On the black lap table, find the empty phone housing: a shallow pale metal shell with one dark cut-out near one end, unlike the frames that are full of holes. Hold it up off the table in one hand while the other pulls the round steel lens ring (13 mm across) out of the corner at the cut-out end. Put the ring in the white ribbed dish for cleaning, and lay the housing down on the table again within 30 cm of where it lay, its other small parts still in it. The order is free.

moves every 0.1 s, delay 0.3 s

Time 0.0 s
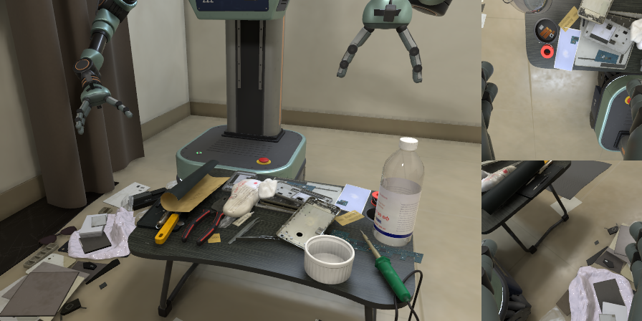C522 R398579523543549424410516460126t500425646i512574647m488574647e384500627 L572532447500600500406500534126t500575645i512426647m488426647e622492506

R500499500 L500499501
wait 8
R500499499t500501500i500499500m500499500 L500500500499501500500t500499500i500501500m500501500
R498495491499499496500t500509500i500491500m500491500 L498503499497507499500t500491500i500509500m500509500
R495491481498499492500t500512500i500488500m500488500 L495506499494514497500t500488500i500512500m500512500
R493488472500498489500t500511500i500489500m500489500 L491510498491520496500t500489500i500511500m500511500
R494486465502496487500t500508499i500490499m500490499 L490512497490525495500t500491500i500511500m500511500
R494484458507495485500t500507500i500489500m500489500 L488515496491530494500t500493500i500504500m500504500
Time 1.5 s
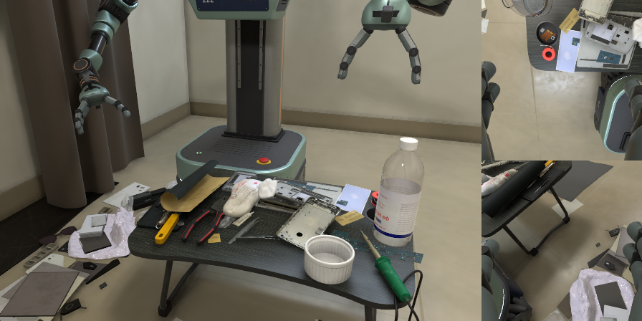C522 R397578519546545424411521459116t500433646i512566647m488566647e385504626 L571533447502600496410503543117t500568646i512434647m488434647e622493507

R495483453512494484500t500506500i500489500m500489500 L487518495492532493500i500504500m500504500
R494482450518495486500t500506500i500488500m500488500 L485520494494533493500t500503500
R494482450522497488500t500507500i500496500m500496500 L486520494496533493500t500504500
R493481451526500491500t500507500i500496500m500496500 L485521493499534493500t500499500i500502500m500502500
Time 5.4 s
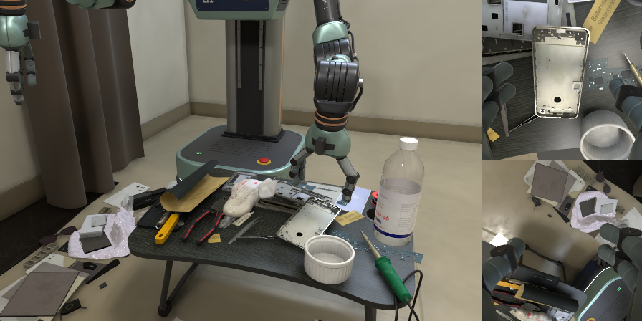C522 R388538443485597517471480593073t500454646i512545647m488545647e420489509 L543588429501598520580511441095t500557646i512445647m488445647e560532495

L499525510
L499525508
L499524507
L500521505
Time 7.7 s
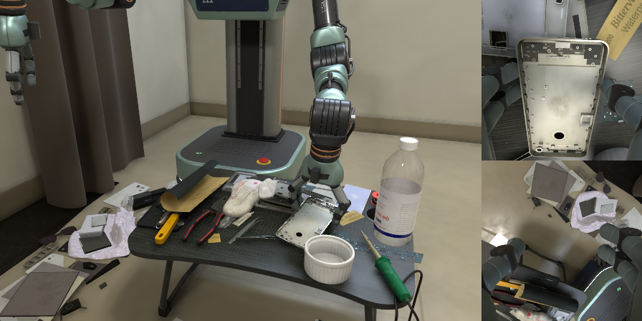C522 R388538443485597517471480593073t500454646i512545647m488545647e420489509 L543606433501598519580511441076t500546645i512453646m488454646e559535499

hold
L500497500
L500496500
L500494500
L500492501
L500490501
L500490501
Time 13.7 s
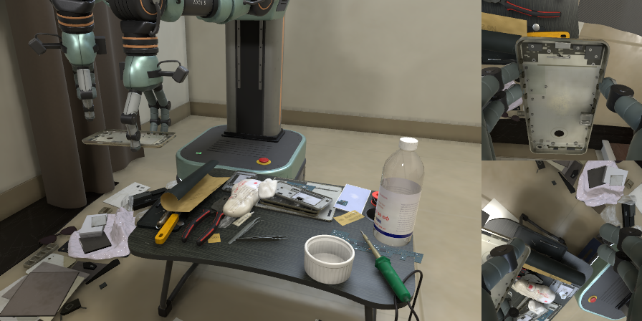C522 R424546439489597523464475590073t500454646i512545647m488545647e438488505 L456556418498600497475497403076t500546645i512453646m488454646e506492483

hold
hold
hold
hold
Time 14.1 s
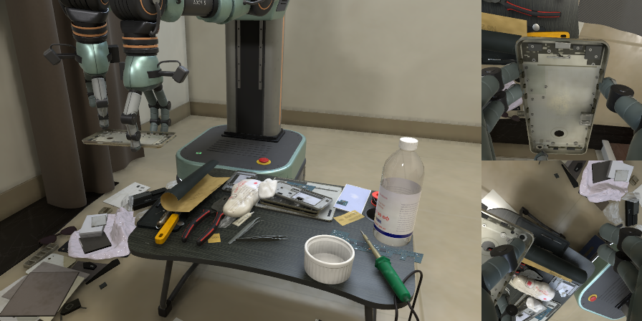C522 R428549440490597523461475589073t500454646i512545647m488545647e440490506 L456556418498600497475497403076t500546645i512453646m488454646e506492483

hold
hold
R499498502
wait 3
R502499503 L502496503
R503499504 L502495504
R503501504500499500500 L502496504
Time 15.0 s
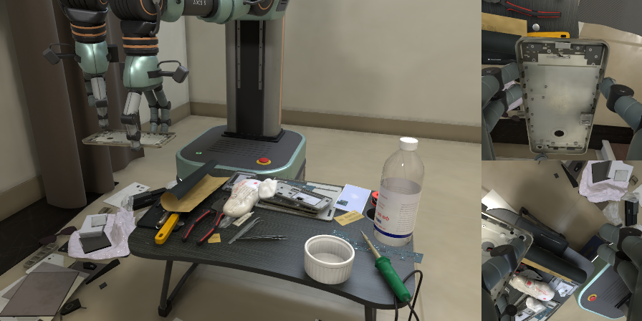C522 R428549440490597523461475589073t500454646i512545647m488545647e439490506 L456556418498600497475497403076t500546645i512453646m488454646e506492483

R501503502
R500505501
R500505501
R500503501
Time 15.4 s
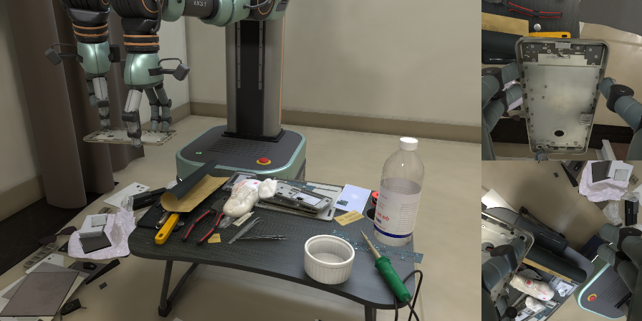C522 R428550440490597523461475589073t500454646i512545647m488545647e440492507 L457555419498600497475497403076t500546645i512453646m488454646e506495484

R500501502
R500500504
R499500505
R499499505
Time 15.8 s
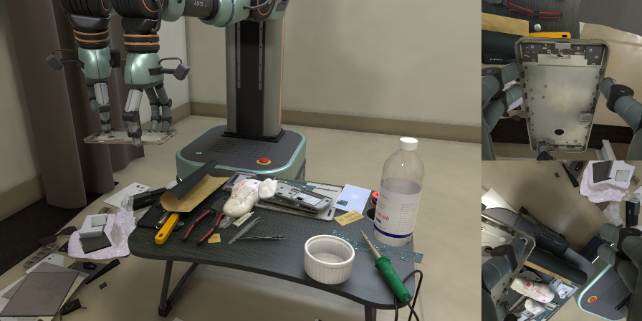C522 R428552440490597523461475589073t500454646i512545647m488545647e440491506 L457555419498600497475497403076t500546645i512453646m488454647e506495484

R499499505
R499499506
R498500506
R498500506
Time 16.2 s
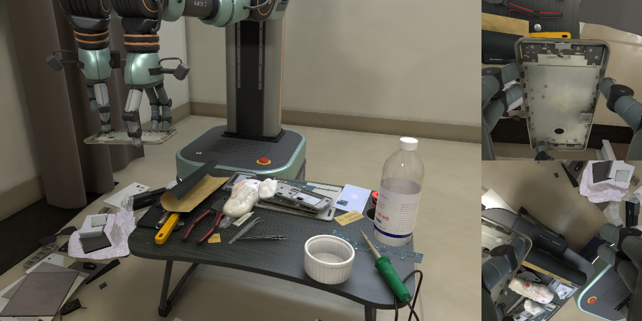C522 R428552441490597523461476589074t500454646i512545647m488545647e440495508 L457555419498600497475497403076t500546645i512453646m488454647e506495484

R498499505t500503500
hold
hold
R500497501
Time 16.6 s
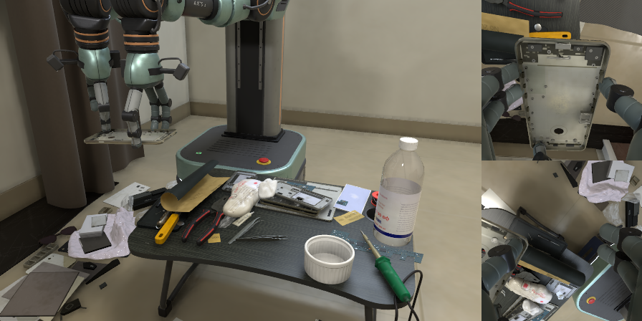C522 R427552443490597523461475589075t500453646i512545647m488545647e441499509 L457555419498600497475497403076t500546645i512453646m488454647e506495484

R501495499
R502492497
R503490496
R503491497
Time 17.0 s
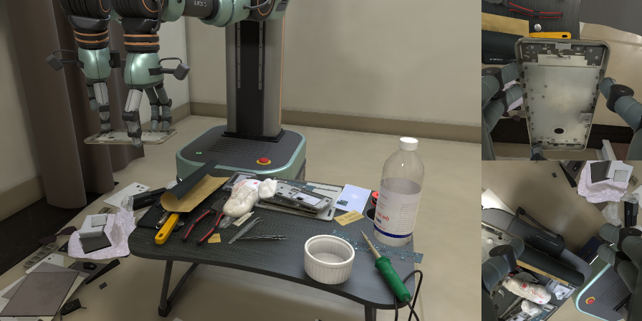C522 R427551443490597523461475589074t500454646i512545647m488545647e441498509 L457555419498600497475497403076t500546645i512453646m488454646e506495484

R503492497
hold
Rt500499500
hold
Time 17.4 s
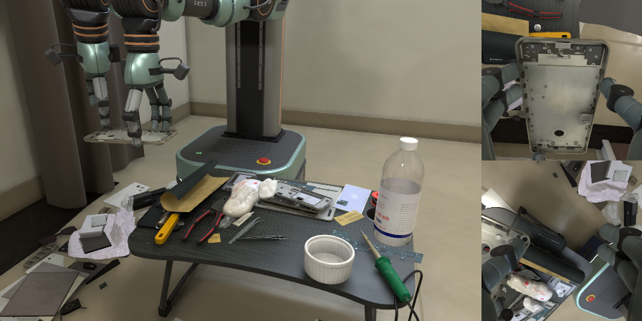C522 R428549441490597523461475589073t500454646i512545647m488545647e440493507 L457555419498600497475497403076t500546645i512453646m488454646e506495484

hold
R487495501499501501500t500503496i500496495m500496495
R473492501498502502500t500509491i500488485m500488485
R460489502498503503500t500512486i500488484m500488484
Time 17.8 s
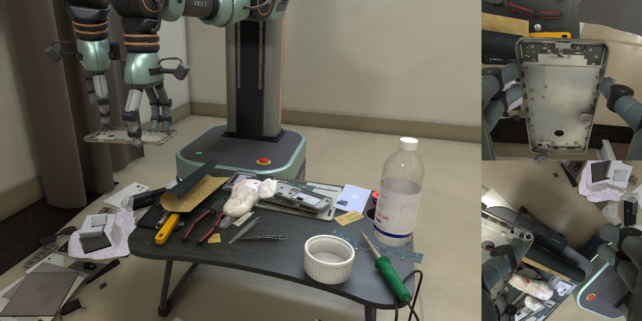C522 R428548440490597523461475589074t500454646i512545647m488545647e440492507 L457555419498600497475497403076t500546645i512453646m488454646e506495484

R456488503498503503500t500512487i500490488m500490488
R451485504498503503500t500509491i500490495m500490495 L502500504503497501500
R449483505497503503500i500490499m500490499 L503502506506494503500
R448483507497502503500i500488500m500488500 L505503507508492504500
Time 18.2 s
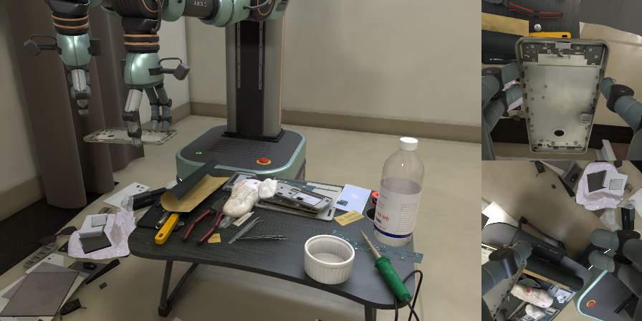C522 R411544441487597520465476591046t500467632i512530631m488530631e434492507 L457555419498600497475497403076t500546645i512453646m488454646e506495484

R453484508498498502500t500504500i500495500m500495500 L505502507509491505500
R468489504500486500500t500506501i500495500m500495500 L505501507509491505500
R485495500502473497500t500507501i500497500m500497500 L505501507509491504500
R496500497503466495500 L504501508509491504500
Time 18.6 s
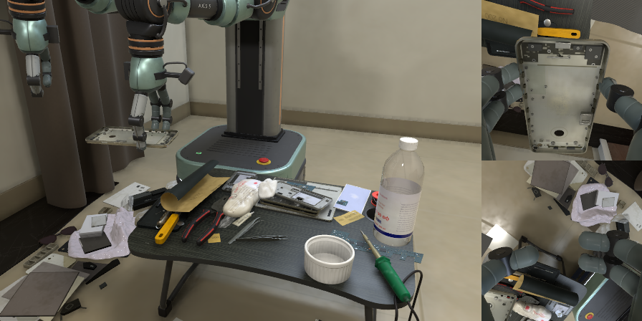C522 R391538443484597517465478591030t500472629i512520631m488520631e423491509 L458556421492599509487508401076t500546645i512453646m488454646e508494482

R500501496503464495500t500504500 L505500507508491504500
R502502496503464495500t500504499 L504499507508492504500
R503502497503463495500t500499499 L504499507508493503500
R503502497503463495500t500501498i500497499m500497499 L504498505506494503500
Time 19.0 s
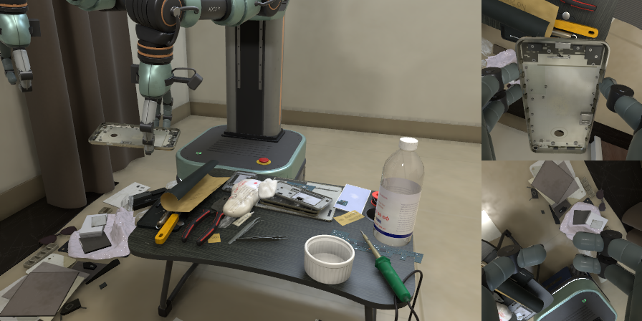C522 R388538441484598514430479568022t500478630i512517631m488517631e421490509 L459557424486597518498518402076t500546645i512453646m488454646e511493480

R503502496503463496500t500502500i500499500m500499500 L504499504505495502500
R502501496503463496500t500503499i500498499m500498499 L502499503
R502501496503463497500t500505499i500497499m500497499
R502501496503463497500t500501500i500501500m500501500 L501498503
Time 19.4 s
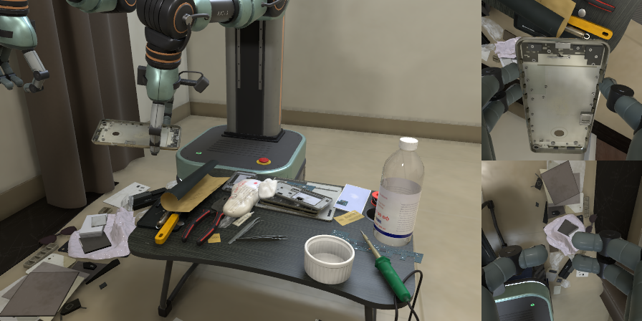C522 R389539439484598509403483516018t500480629i512516630m488516630e421492509 L460557425480594527506528404076t500546645i512453646m488454646e513492478

R503501496503463497500t500500501
R502501496503463497500
R502502496503463498500
R502501496503463498500
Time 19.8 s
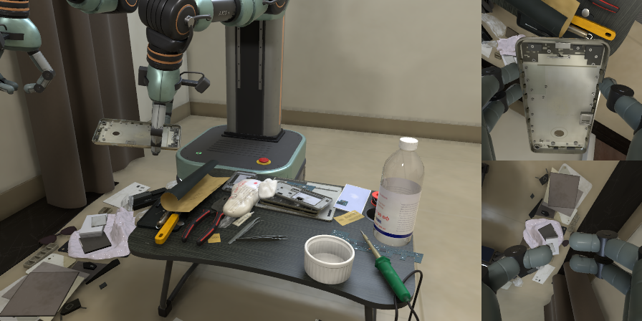C522 R390540437485599506408488463016t500482629i512516630m488516630e422492509 L460557426480594527506528404076t500546645i512453646m488454646e513492478

R503501497503463499500
R502501497502463499500
R502502496502462499500
R502501496503462500500
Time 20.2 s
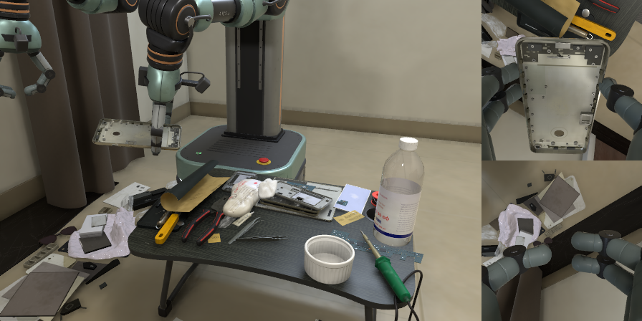C522 R391541435485599503434492425017t500482629i512516630m488516630e422492509 L460557426480594527506528404076t500546645i512453646m488454646e513492478

R502500496503462500500
R503500496502463500500
R502501496502463501500
R503501497502463501500
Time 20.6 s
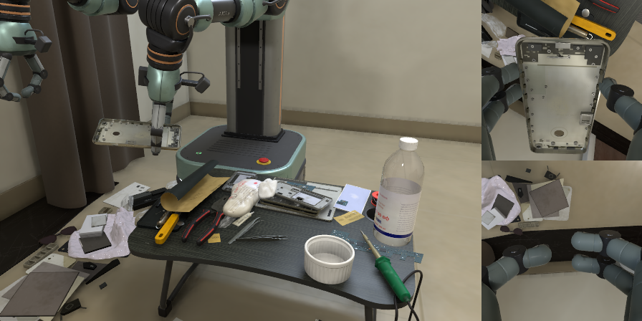C522 R391542432486599498482496402017t500482629i512517630m488517630e422492509 L460557426480594527506528404076t500546645i512453646m488454646e513492478

R503500496502463501500
R502500496502464502500
R502501497502465502500
R502501497502467502500
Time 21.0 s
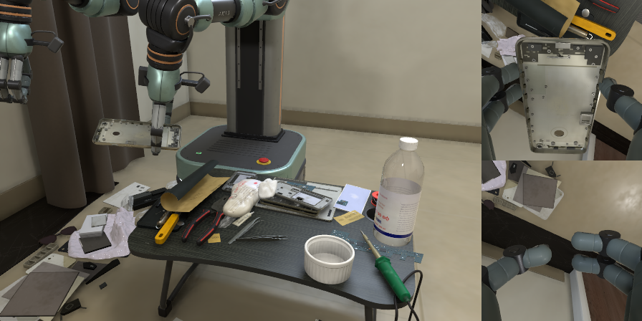C522 R392543430487599494534499406017t500482629i512517630m488517630e422493510 L460557426480594527506528404076t500546645i512453646m488454646e513492478

R502500497502471502500
R502499498501475502500
R502499499501479502500
R501500499501483502500
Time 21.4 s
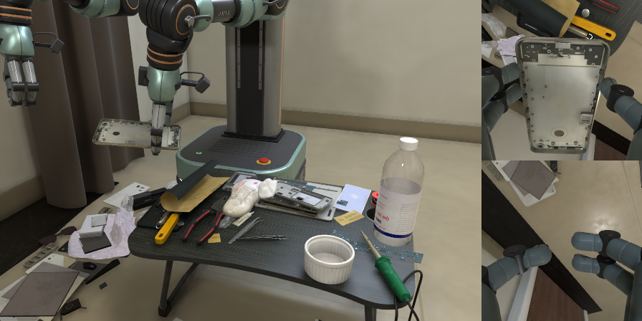C522 R393544428488599491573503432017t500482629i512517630m488517630e422493510 L460557426480594527506528404076t500546645i512453646m488454646e513492478

R501499499500487501500
R501499500500493500500
R501499502500497500500
hold
